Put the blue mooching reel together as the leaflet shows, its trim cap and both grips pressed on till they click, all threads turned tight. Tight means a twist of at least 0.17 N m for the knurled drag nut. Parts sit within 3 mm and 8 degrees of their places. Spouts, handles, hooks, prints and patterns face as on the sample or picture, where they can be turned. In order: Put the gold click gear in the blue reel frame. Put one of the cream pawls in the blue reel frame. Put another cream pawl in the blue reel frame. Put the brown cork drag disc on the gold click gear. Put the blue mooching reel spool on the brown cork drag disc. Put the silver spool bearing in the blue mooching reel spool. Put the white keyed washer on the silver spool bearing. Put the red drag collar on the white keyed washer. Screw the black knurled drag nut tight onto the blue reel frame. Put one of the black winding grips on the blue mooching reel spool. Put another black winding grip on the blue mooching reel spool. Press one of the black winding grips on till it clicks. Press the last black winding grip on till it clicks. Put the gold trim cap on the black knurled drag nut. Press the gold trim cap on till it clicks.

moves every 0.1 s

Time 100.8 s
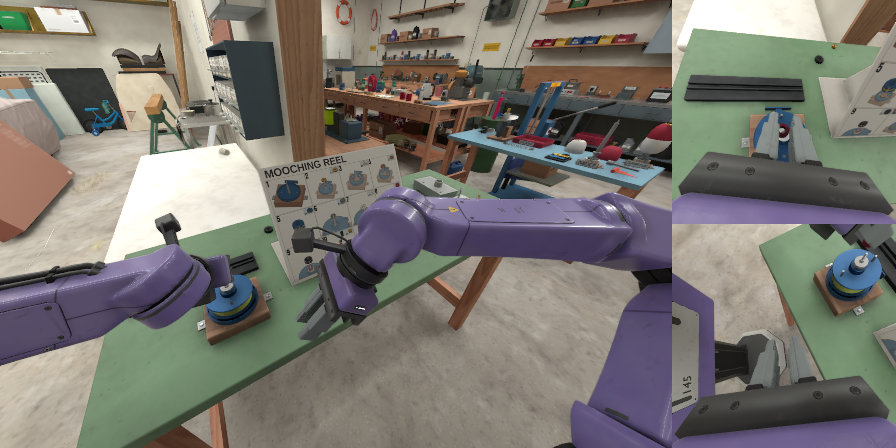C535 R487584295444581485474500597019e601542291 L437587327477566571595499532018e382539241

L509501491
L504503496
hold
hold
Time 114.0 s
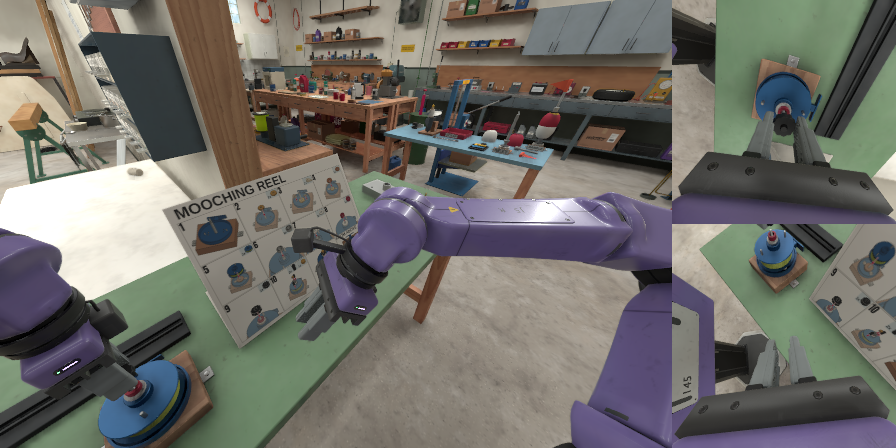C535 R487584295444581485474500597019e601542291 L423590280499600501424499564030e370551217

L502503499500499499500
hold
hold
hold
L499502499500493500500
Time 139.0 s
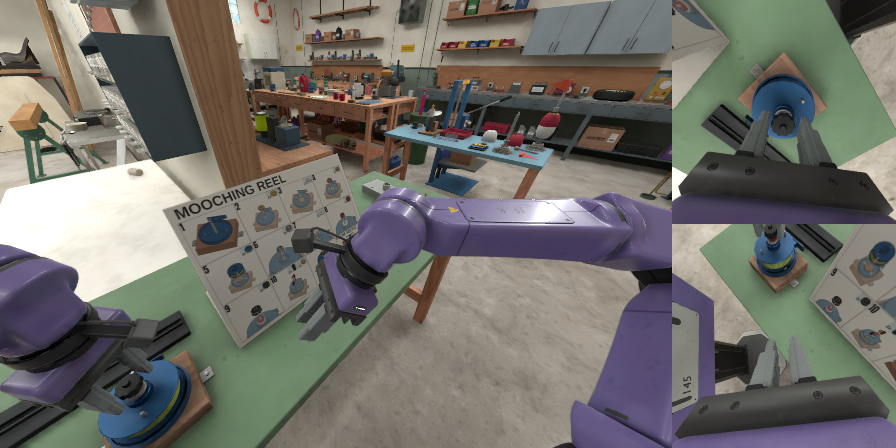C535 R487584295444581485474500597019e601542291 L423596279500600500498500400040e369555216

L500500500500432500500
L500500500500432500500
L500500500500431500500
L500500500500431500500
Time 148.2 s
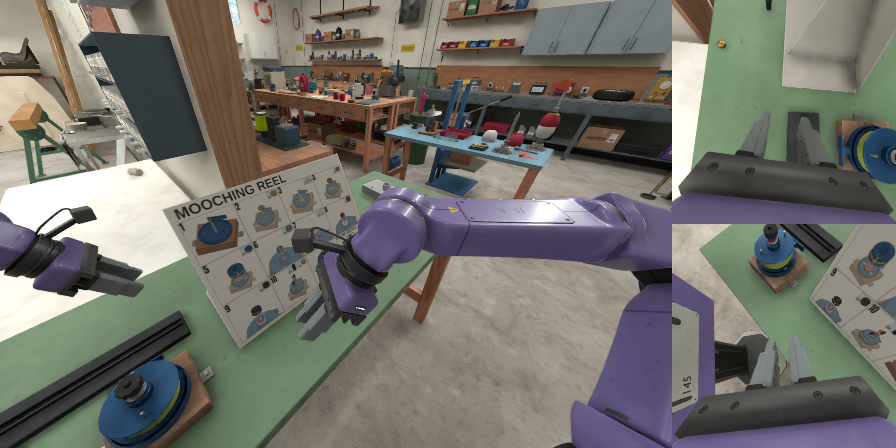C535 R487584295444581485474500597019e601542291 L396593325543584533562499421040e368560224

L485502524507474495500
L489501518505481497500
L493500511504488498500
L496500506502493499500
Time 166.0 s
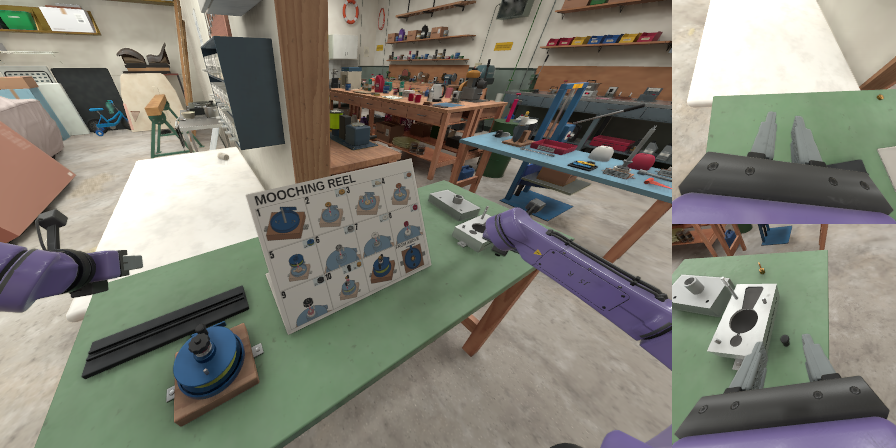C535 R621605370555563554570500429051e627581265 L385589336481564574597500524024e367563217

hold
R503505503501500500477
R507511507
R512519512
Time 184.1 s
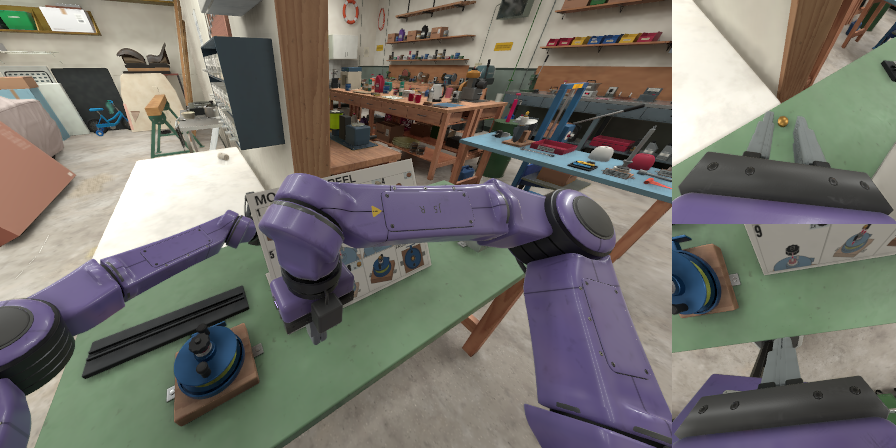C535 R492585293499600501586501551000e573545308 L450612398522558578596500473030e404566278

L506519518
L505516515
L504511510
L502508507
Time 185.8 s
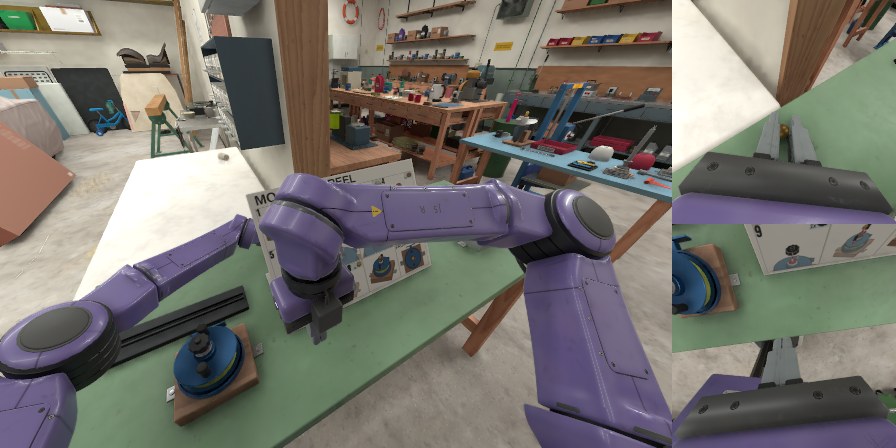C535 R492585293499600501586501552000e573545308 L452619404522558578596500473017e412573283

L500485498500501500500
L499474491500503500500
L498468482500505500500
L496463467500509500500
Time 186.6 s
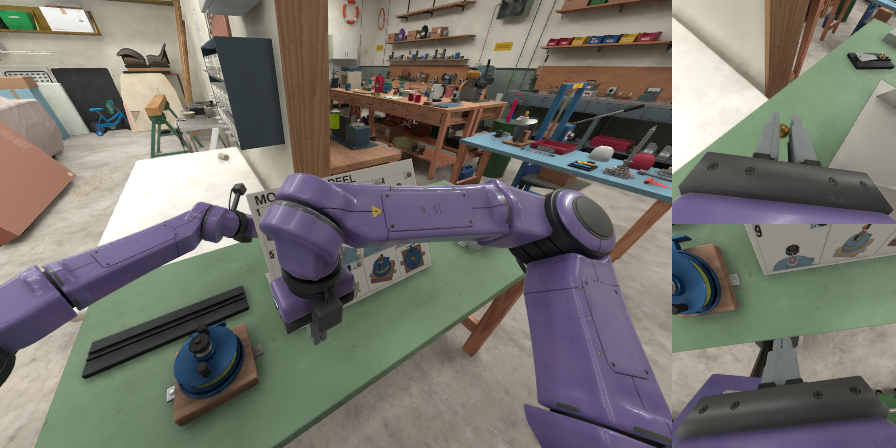C535 R492585293499600501586501552000e573545308 L450601387535558574590501457017e392562269

L494474435499519500500
L494477433499520500500
L494479433499520499500
L493481432499521499500
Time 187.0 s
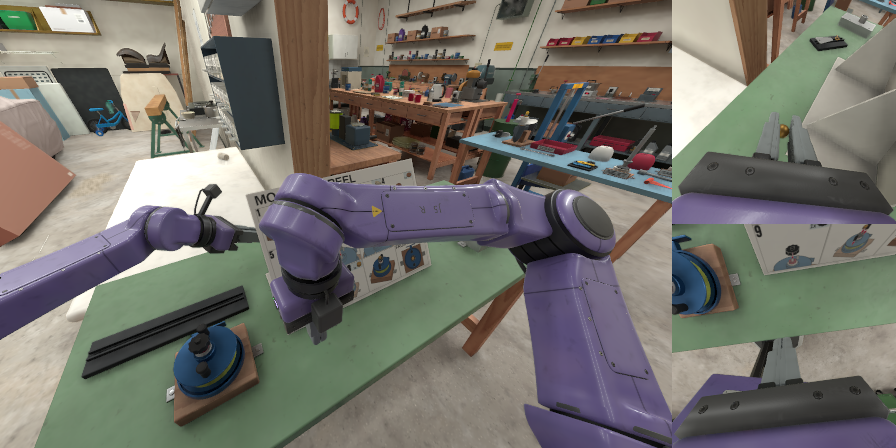C535 R492585293499600501586501552000e573545308 L447592364550558564579501438017e378563253

L493483431499521500500
L493485430500521500500
L493487430500521500500
L492489429499521500500
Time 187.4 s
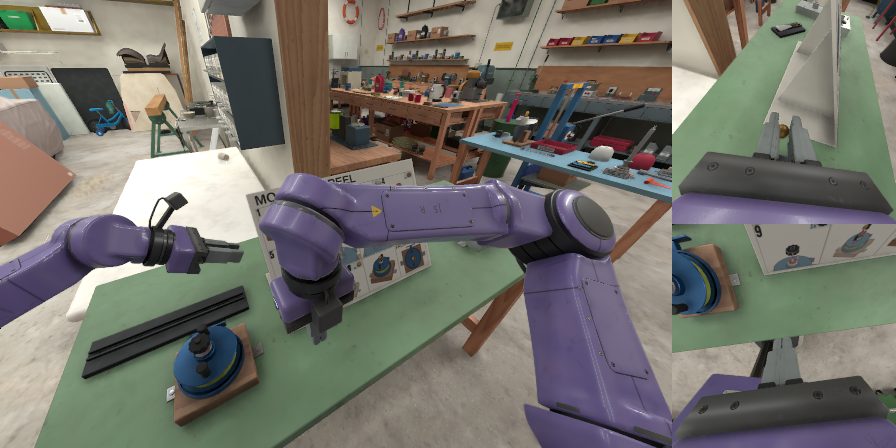C535 R492585293499600501586501552000e573545308 L444585337565558549559501419017e370566237

L492491429499521500500
L492494428499521500500
L492496429499521500500
L492500435499519500500
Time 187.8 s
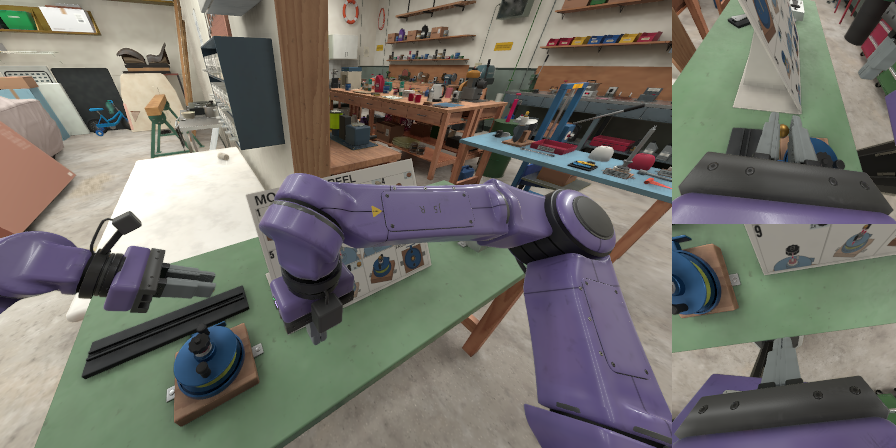C535 R492585293499600501586501552000e573545308 L441583313575559531538501408017e366570221

L493502443499517499500
L494505457499513499500
L496507469500509500500
L498508483500506500500
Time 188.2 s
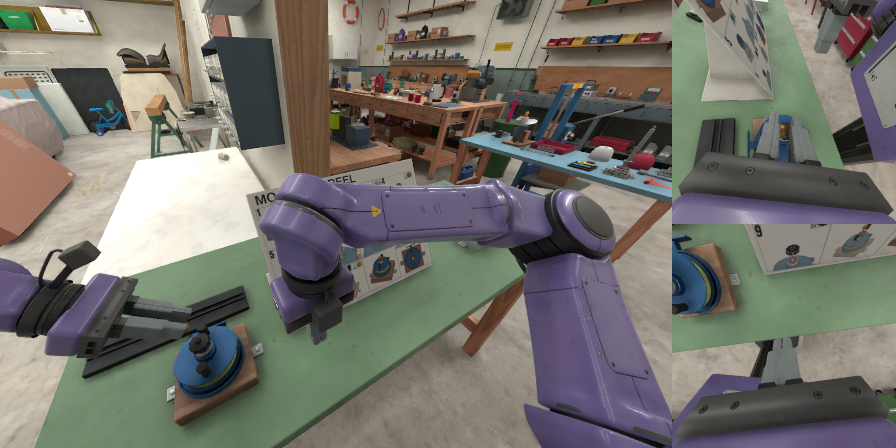C535 R492585293499600501586501552000e574545308 L439584297579558519524500403017e365573210

L499506492
L500504498499501500500
hold
hold
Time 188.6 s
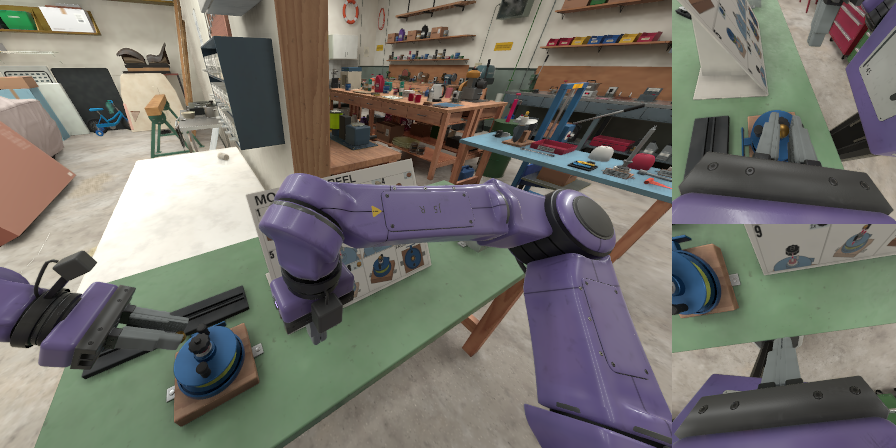C535 R492585293499600501586501551000e573545308 L439586294580558516520500402017e366574209

hold
L505501501
L509502502
L512503503501500500500
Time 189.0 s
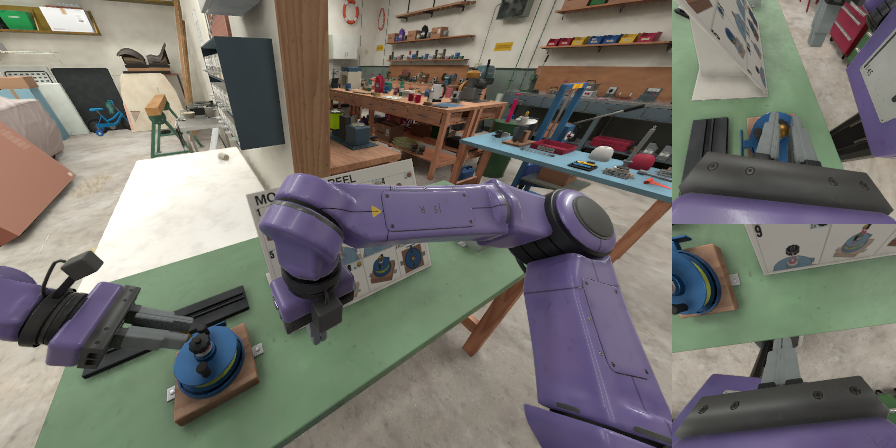C535 R492585293499600501586501552000e574545308 L440586294580558516520500402017e366574210

L511503503
L508504502
L505505501
L503507501
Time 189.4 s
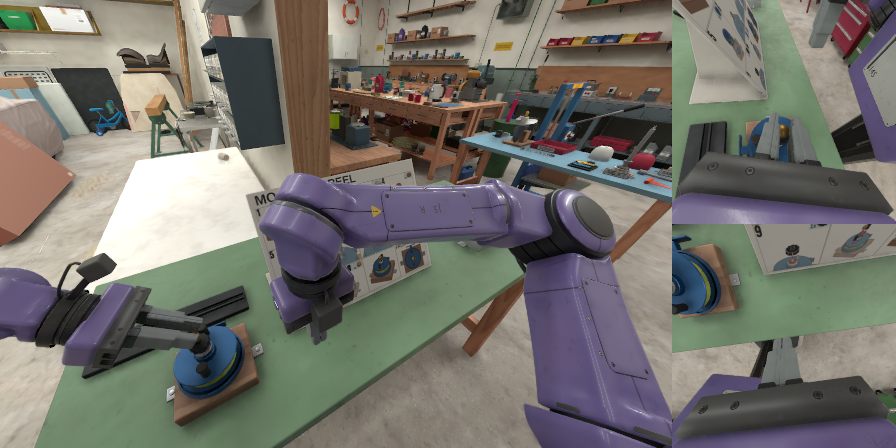C535 R492585293499600501586501552000e573545308 L443588295580558517520501402017e365573211

L501507500
L501507500
L500505500
hold
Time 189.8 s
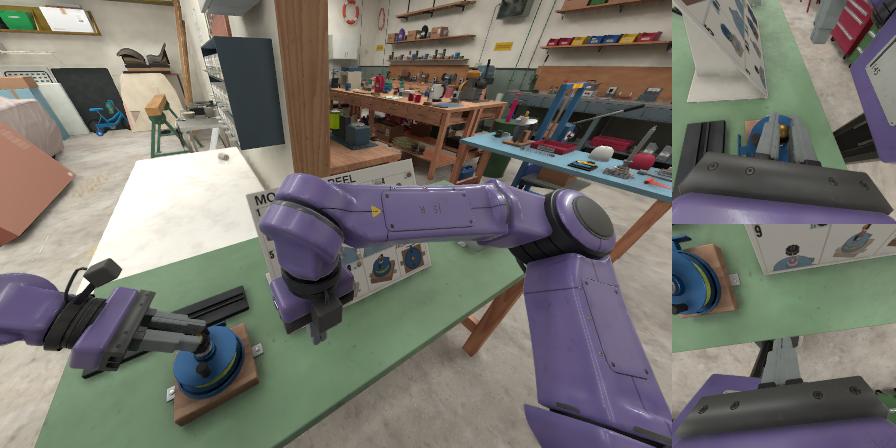C535 R492585293499600501586501552000e573545308 L444590295580558517520501402017e365574211

hold
hold
L500500500500500500510
L500500500500500500509
hold
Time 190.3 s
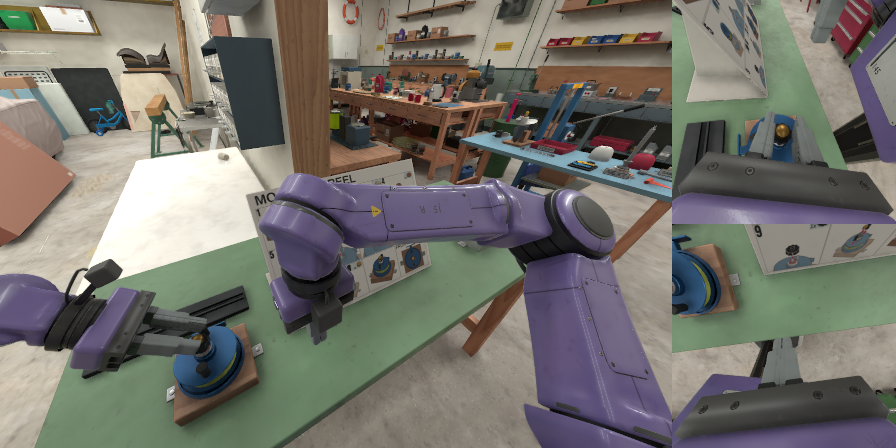C535 R492585293499600501586501552000e573545308 L443590295580558517520501402026e365574211

hold
L500499500499500501500
L500499500498500508500
L500498500497500517500
L500498500495500526500
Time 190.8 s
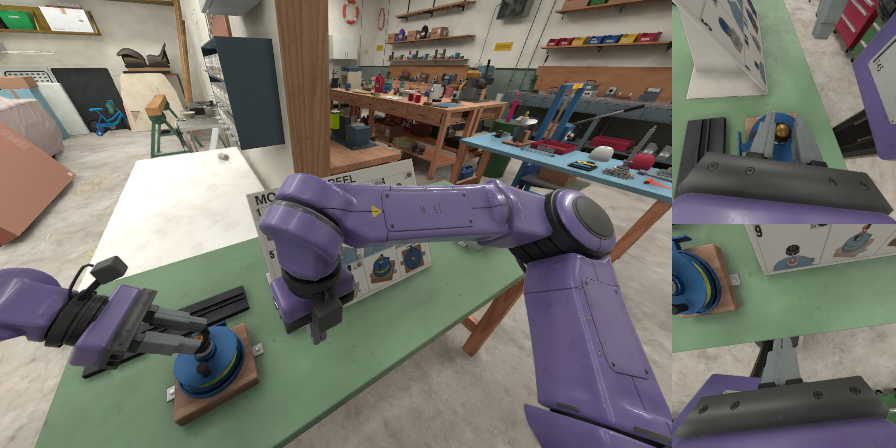C535 R492585293499600501586501552000e574545308 L443590295575565516520500402026e366572213

L500497500494500531500
L499497500493500533500
L497496500493500534500
L496497499493500534500
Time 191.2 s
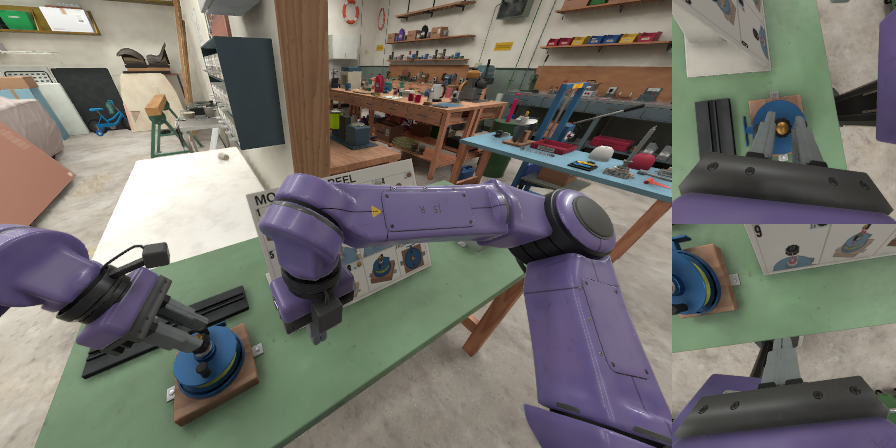C535 R492585293499600501586501552000e573545308 L443589295549586510520500402026e368563227

L496497499493500534500
L497499499493500532500
L497499499494500528474e523468531
L498501500496500518500
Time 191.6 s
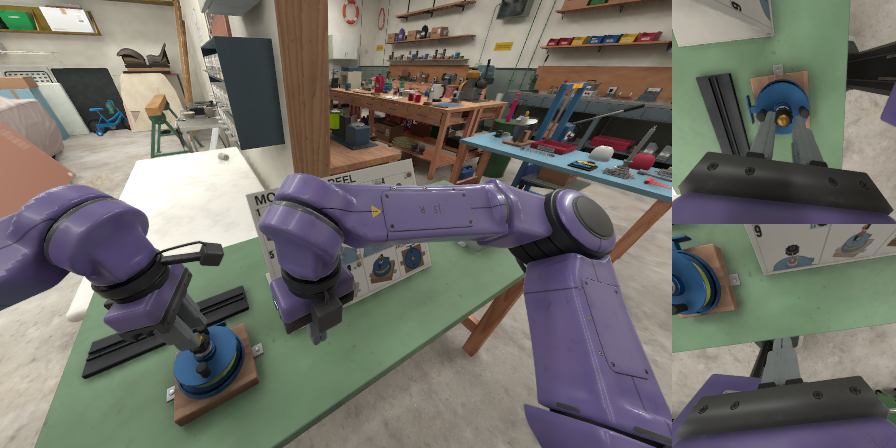C535 R492585293499600501586501551000e573545308 L441588295508600502520500402017e375549239

L498503500
L499505500500500502500
L499506499
L500506499
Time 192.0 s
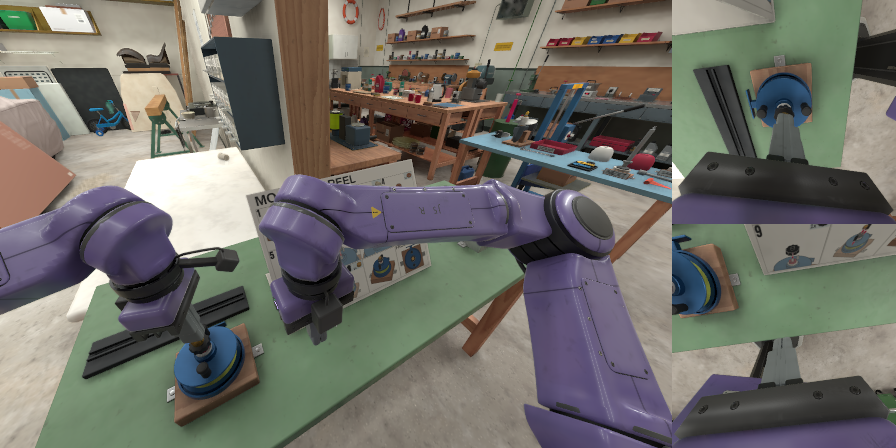C535 R492586293499600501586501552000e574545308 L441590295500600500520500402000e377548242

L501505500
L501504500
L500503500
hold
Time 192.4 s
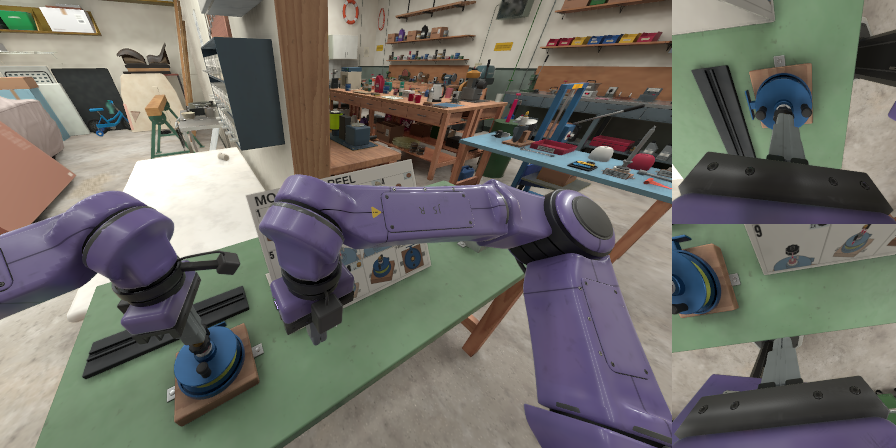C535 R492586293499600501586501552000e573545308 L441591295500600501520501402000e377549242

hold
hold
hold
L500508500
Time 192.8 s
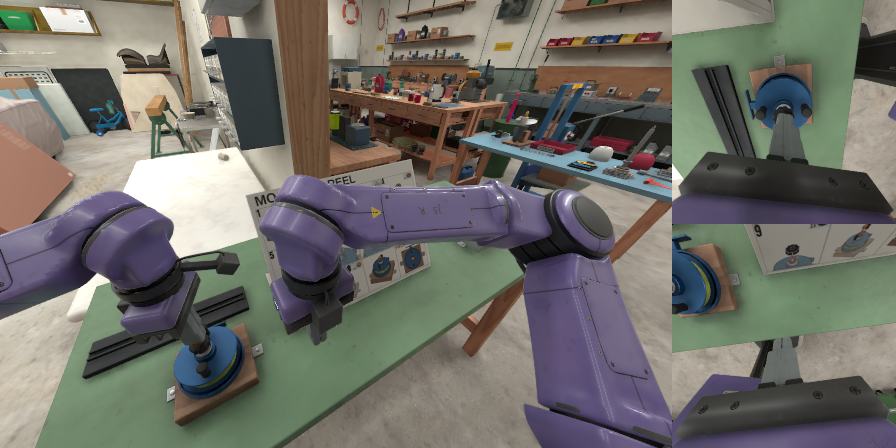C535 R492586293499600501586501552000e573545308 L441591295500600501520501402000e377549242

L500513500
L500516500
L500519500
L500520500
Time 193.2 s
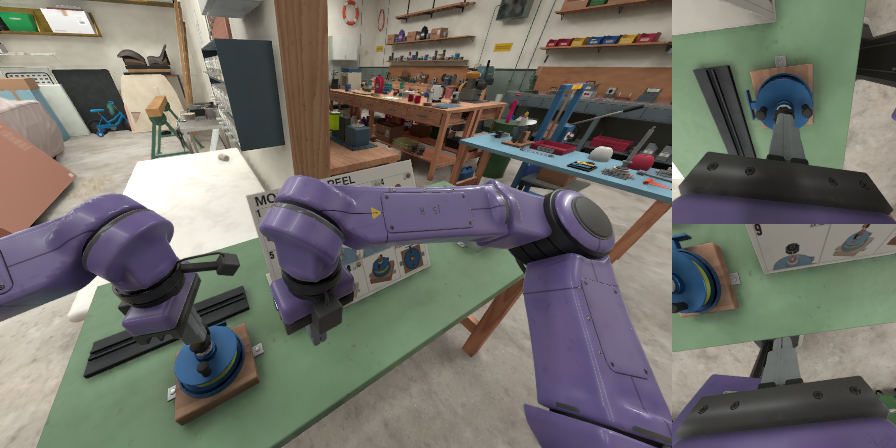C535 R492586293499600501586501552000e573546309 L441592295500600502520502402000e376549243

L500521500
hold
hold
L500514500
L500506500
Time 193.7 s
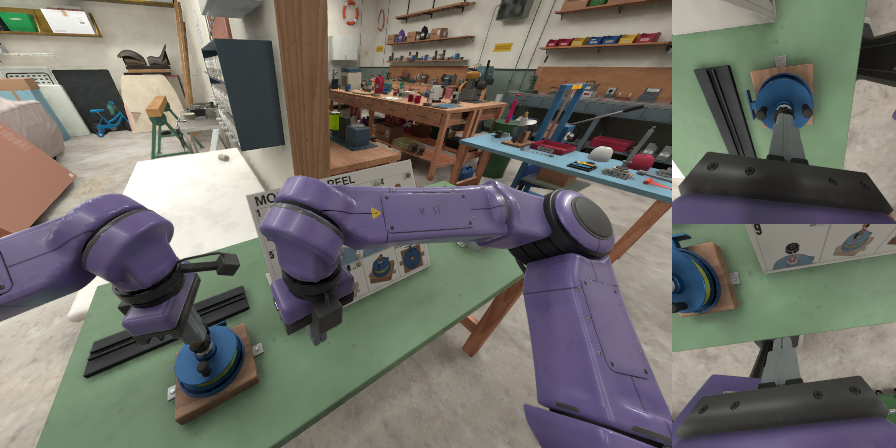C535 R492586293499600501586501552000e573546309 L441592295500600502520502402000e376549242

L500500500
L500495500
L500489500
L500483499500500498540
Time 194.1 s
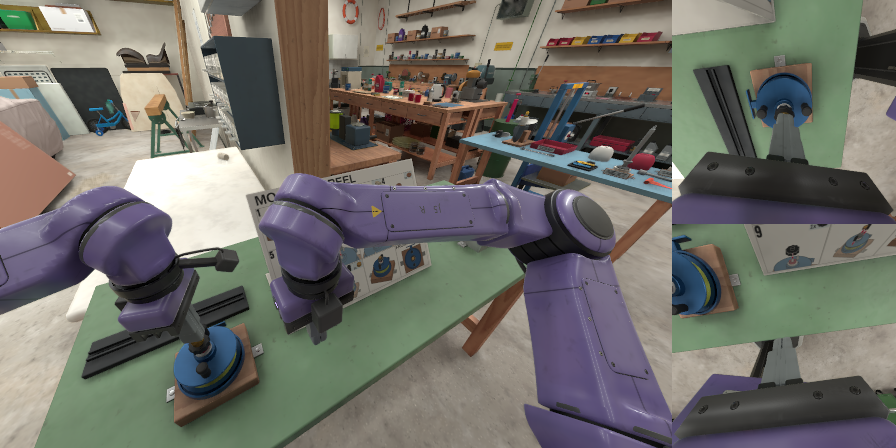C535 R492585293499600501586501551000e574545308 L441589295500600500520500402000e377548242

L497477498501500494540
L494473498503500487540
L488471498505500477540
L484472497506500469540
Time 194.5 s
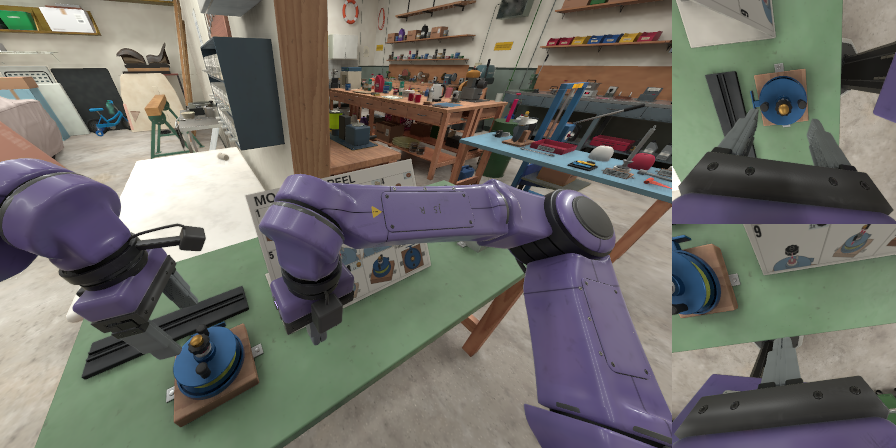C535 R492585293499600501586501552000e573545308 L439580294518598504520500402080e374550236

L483476496507500467500
L484480496506500470500
L489485497505500477500
L492488498503500484500
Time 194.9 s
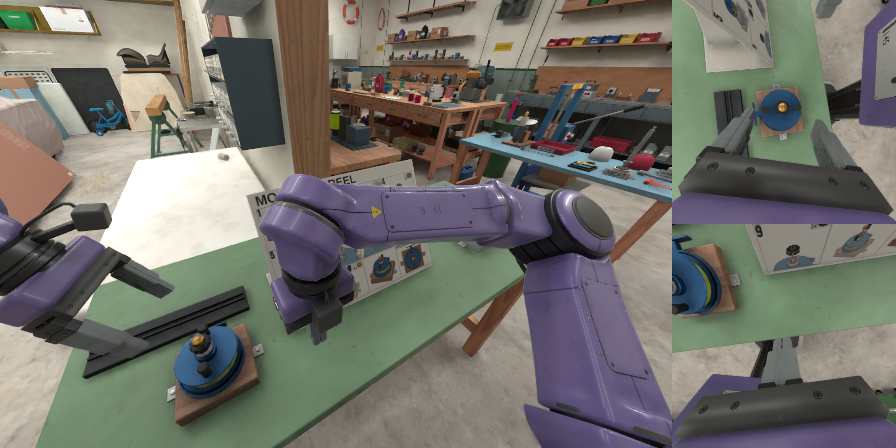C535 R492586293499600501586501552000e574545308 L434573293550586511520500402080e368561223

L496493499502500490500
L497496500501500494500
hold
hold
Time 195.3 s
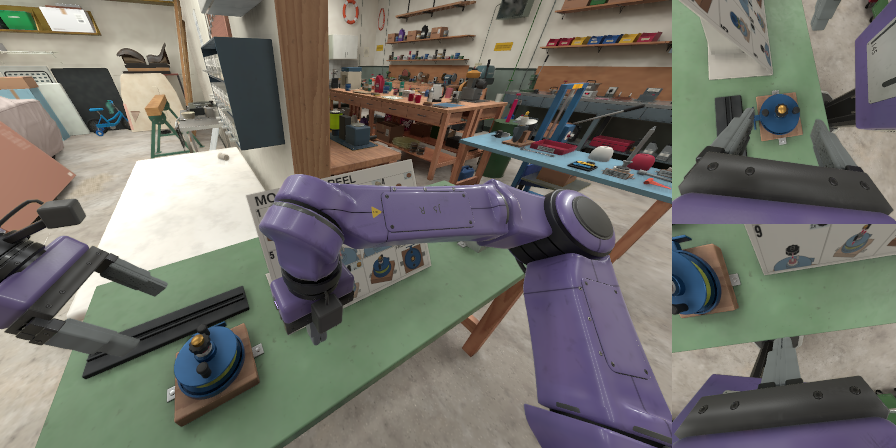C535 R492586293499600501586501551000e574545308 L432572293556582512520500402080e367564220

hold
R500500500500500500540
R500500500500500500540
R500500500500500500540
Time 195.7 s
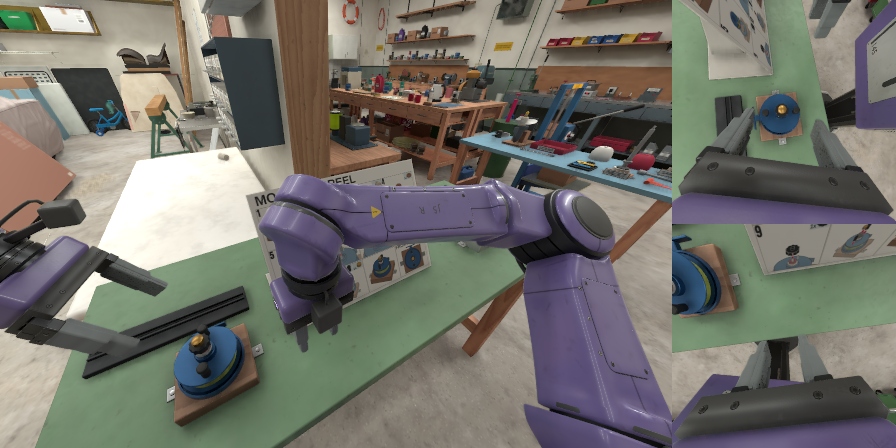C535 R492586293499600501586501552055e573545308 L432572293556582512520500402080e367564220

R500500500500500500540
hold
hold
hold
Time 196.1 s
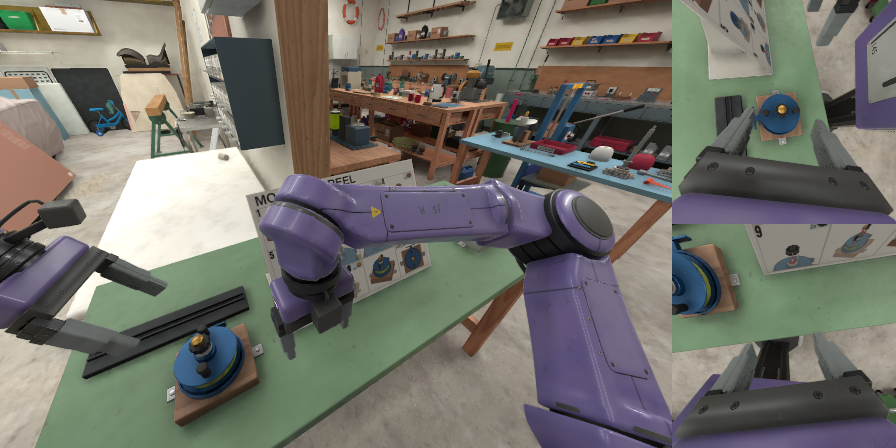C535 R492586293499600501586501551080e573545308 L432572293556582512520500402080e367564220

hold
hold
hold
hold
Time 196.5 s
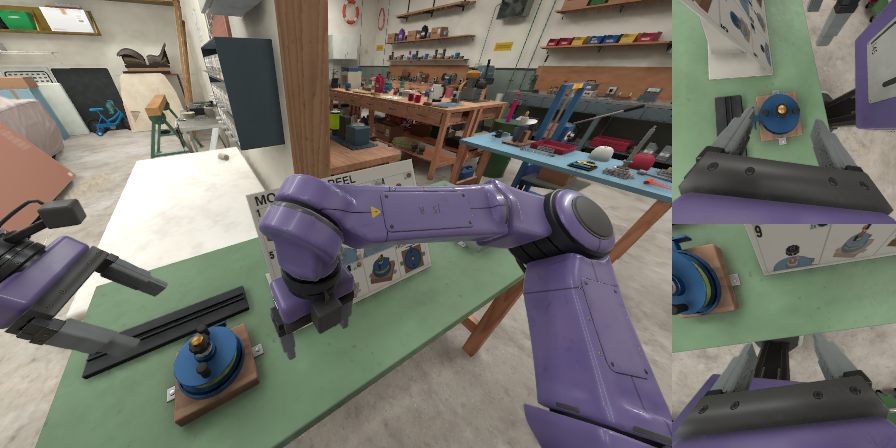C535 R492586293499600501586501551080e573545308 L432572293556582512520500402080e367564220

hold
hold
hold
hold
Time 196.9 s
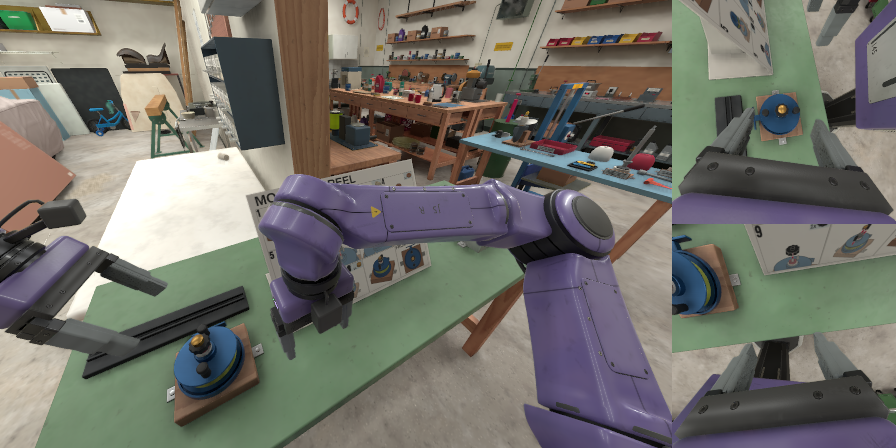C535 R492586293499600501586501552080e573545308 L432572293556582512520500402080e367564220

done
